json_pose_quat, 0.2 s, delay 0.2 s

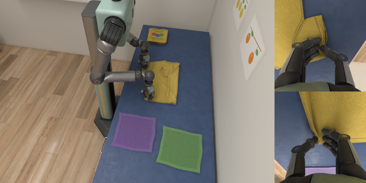R 291 -174 799, -1 0 -100, 100 0 -1, 11, tips 0 -15 145, 23 13 146, 0 14 147, -23 15 146. L 212 159 797, 0 -1 -100, -100 -1 0, 0, tips 0 8 142, 23 -7 144, 0 -10 144, -23 -8 144. Base. Camera 380 -1187 2071, -11 63 -77, 99 17 0
{"right": {"position": [0.291, -0.174, 0.799], "rotation": [0.003, -0.706, -0.708, 0.006], "gripper": 0.011, "thumb": [0.000, -0.015, 0.145], "index": [0.023, 0.013, 0.146], "middle": [0.000, 0.014, 0.147], "ring": [-0.023, 0.015, 0.146]}, "left": {"position": [0.212, 0.159, 0.797], "rotation": [0.001, 0.710, -0.705, 0.003], "gripper": 0.000, "thumb": [0.000, 0.008, 0.142], "index": [0.023, -0.007, 0.144], "middle": [0.000, -0.010, 0.144], "ring": [-0.023, -0.008, 0.144]}, "base": [0.000, 0.000, 0.000]}

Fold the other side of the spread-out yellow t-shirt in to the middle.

{"right": {"position": [0.293, -0.175, 0.797], "rotation": [0.005, -0.705, -0.709, 0.008], "gripper": 0.000, "thumb": [0.000, 0.007, 0.134], "index": [0.023, 0.002, 0.142], "middle": [0.000, 0.002, 0.142], "ring": [-0.023, 0.003, 0.142]}, "left": {"position": [0.215, 0.159, 0.795], "gripper": 0.001, "thumb": [0.000, -0.007, 0.134], "index": [0.023, 0.000, 0.142], "middle": [0.000, -0.001, 0.142], "ring": [-0.023, -0.001, 0.141]}}
